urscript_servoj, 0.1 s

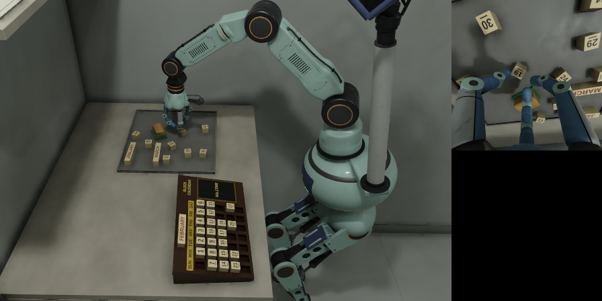R joints 18 31 87 4 51 -65, 508 -171 62, 1 -1 -100, 70 71 0, 30, tips 0 -38 147, 13 8 147, -13 8 147. Torso joints 198. Base. Camera 443 1186 960, -7 -80 -60, -100 7 2
servoj([0.3135, 0.5462, 1.5220, 0.0653, 0.8940, -1.1423])
rq_move(202)
set_thumb([0.000, -0.038, 0.147])
set_index([0.013, 0.008, 0.147])
set_middle([-0.013, 0.008, 0.147])
set_torso([0.198])
set_base([0.000, 0.000, 0.0000])

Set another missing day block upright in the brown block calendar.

servoj([0.3160, 0.5640, 1.5353, 0.0706, 0.8604, -1.1398])
set_middle([-0.013, 0.008, 0.146])
